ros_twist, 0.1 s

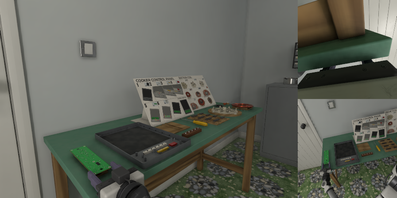R 817 237 20, 90 -44 1, 44 90 0, 60. Base. Camera 529 595 299, 36 -92 -16, -93 -37 -2

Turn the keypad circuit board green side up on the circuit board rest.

twist: {linear: {x: 0.000, y: 0.000, z: 0.000}, angular: {x: 0.00, y: 0.00, z: 0.00}}
gripper: {position: 0.072}
cmd_vel: {linear: {x: 0.000, y: 0.000}, angular: {z: 0.00}}
